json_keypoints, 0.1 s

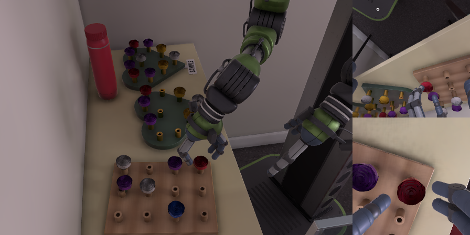R 439 -6 84, 0 0 -100, -100 9 0, 50, tips 0 -34 146, 12 33 147, -12 33 146. L 298 119 165, 21 -37 -91, 86 50 0, 126, tips 0 75 145, 12 -74 147, -12 -74 147. Base. Camera 746 409 744, -34 -61 -71, -87 49 0
{"right": {"points": [438.7, -5.9, 204.4, 473.7, -9.6, 84.4, 403.7, -3.1, 84.4], "thumb": [0.0, -34.2, 145.7], "index": [11.5, 33.3, 146.9], "middle": [-11.5, 33.0, 146.4]}, "left": {"points": [272.0, 162.4, 274.0, 360.8, 155.2, 165.4, 234.5, 81.8, 165.3], "thumb": [0.0, 75.2, 145.4], "index": [11.5, -74.1, 146.5], "middle": [-11.5, -74.1, 146.5]}, "base": [0.0, 0.0, 0.000]}

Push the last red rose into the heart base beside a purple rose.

{"right": {"points": [439.3, -5.4, 197.0, 471.4, -8.8, 77.0, 407.1, -2.9, 77.0], "thumb": [0.0, -29.2, 145.7], "index": [11.5, 28.3, 146.9], "middle": [-11.5, 29.0, 146.3]}, "left": {"points": [272.2, 162.6, 273.9, 361.0, 155.4, 165.3, 234.7, 82.0, 165.2]}, "base": [-0.1, 0.0, 0.000]}
